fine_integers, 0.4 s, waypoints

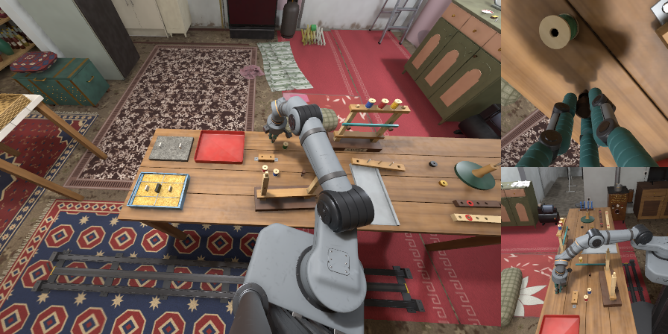R 702 282 45, 22 6 -97, -93 -27 -23, 18. Base. Camera 4 190 855, 49 17 -86, 32 -95 0
70187,28231,4473,-23586,17679,-2121,1819,0,0,0

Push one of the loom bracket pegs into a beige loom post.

69145,27887,18613,-23585,17679,-2121,924,-2,24,0
